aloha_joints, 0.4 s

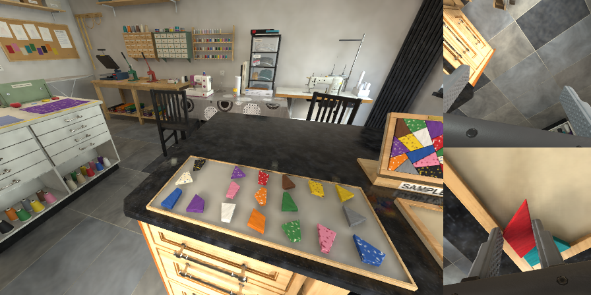R joints 97 137 -92 82 -95 92 -84, -5 -687 43, 0 0 -100, 48 -88 0, 36. L joints 15 140 34 99 -24 115 -144, 218 263 432, 0 0 -100, 0 100 0, 110. Torso joints 451. Base. Head -23 31. Camera 123 -35 414, 79 -34 -51, -39 -92 0
[0.255, 2.449, 0.588, 1.735, -0.426, 2.006, -2.522, 1.00, 1.689, 2.396, -1.608, 1.432, -1.662, 1.597, -1.459, 0.33, 0.451, 0.000, 0.000, 0.000, -0.403, 0.535]

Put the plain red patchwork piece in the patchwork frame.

[0.255, 2.449, 0.588, 1.736, -0.426, 2.006, -2.522, 1.00, 1.701, 2.397, -1.640, 1.425, -1.667, 1.573, -1.464, 0.28, 0.451, 0.000, 0.000, 0.000, -0.403, 0.535]
